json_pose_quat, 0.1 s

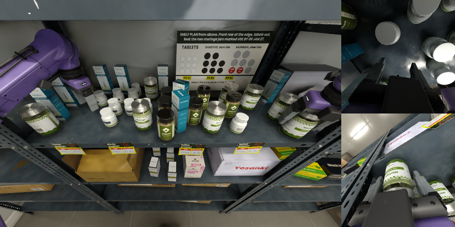R 422 -447 1271, 24 -9 -97, 34 94 0, 82. L 527 345 1276, 5 7 -100, -51 -86 -9, 71. Base. Head 0 40. Camera 135 0 1551, 77 0 -64, 0 -100 0
{"right": {"position": [0.422, -0.447, 1.271], "rotation": [0.129, 0.171, 0.976, -0.024], "gripper": 0.082}, "left": {"position": [0.527, 0.345, 1.276], "rotation": [0.041, -0.964, 0.264, -0.013], "gripper": 0.071}, "base": [0.000, 0.000, 0.000], "head": [0.000, 0.698]}

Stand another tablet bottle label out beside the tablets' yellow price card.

{"right": {"position": [0.416, -0.445, 1.273], "rotation": [0.128, 0.189, 0.973, -0.024]}, "left": {"position": [0.536, 0.346, 1.275], "rotation": [0.041, -0.965, 0.260, -0.006]}}
